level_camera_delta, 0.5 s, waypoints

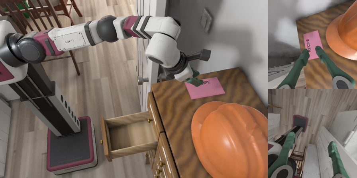R -824 482 230, 0 100 0, -98 0 -21, 100. L 192 533 395, 64 76 12, 17 1 -99, 20. Camera 1863, -3 83 55, 100 3 0

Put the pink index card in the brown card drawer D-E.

R500500500 L554554512500499500500
